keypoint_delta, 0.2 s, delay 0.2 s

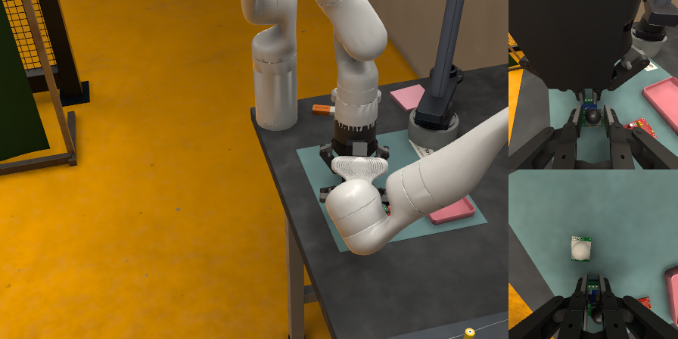R 142 866 975, 0 100 -3, 99 0 -12, 14. L 144 856 925, 11 59 80, 99 0 -13, 31. Camera 894, -4 65 76, 100 5 0

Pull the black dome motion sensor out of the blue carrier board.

R499506497512500498484500501 L500496500469501505529500497
